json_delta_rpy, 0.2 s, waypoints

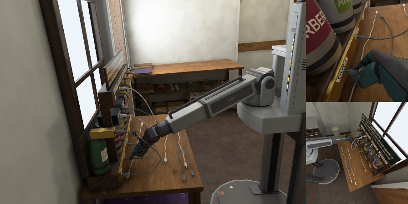R 802 99 48, 66 24 -72, -3 -94 -34, 0, tips 15 39 121, 16 64 123, 7 33 70, -8 28 64, -17 31 56. Base. Camera 621 1229 798, 2 -94 -34, -100 1 -8

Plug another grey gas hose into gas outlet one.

{"arm": {"position": {"x": 0.7, "y": 0.2, "z": 0.0}, "thumb": {"thumb_x": 4.5, "thumb_y": 19.0, "thumb_z": -9.5}, "index": {"index_x": 3.4, "index_y": -22.1, "index_z": -7.0}, "middle": {"middle_x": 0.0, "middle_y": 0.1, "middle_z": -0.4}, "ring": {"ring_x": -0.3, "ring_y": 0.1, "ring_z": -1.0}, "little": {"little_x": 0.1, "little_y": 0.0, "little_z": 0.4}}, "base": {"forward": -0.1, "left": -0.1, "turn_left": 0.0}}
